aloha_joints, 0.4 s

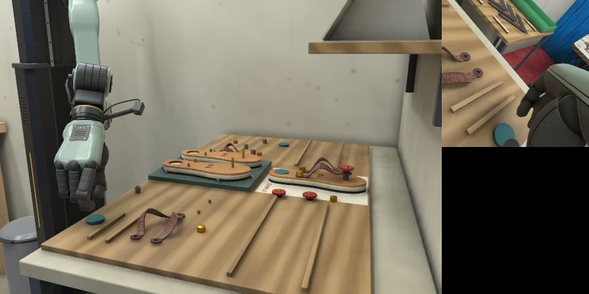R joints 31 13 103 -11 -82 17, 566 -310 46, 0 0 -100, 65 -76 0, 22, tips 22 28 129, 23 84 130, 8 52 90, -13 48 80. Torso joints 667. Base. Camera 1212 -689 343, -63 74 -25, 76 65 0
[0.534, 0.236, 1.806, -0.192, -1.424, 0.291, 0.19, 0.022, 0.028, 0.129, 0.023, 0.084, 0.130, 0.008, 0.052, 0.090, -0.013, 0.048, 0.080, 0.667, 0.000, 0.000, 0.000]

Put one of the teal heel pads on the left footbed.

[0.531, 0.235, 1.785, -0.205, -1.407, 0.305, 0.18, 0.022, 0.027, 0.129, 0.023, 0.084, 0.130, 0.007, 0.052, 0.090, -0.013, 0.048, 0.080, 0.667, 0.000, 0.000, 0.000]
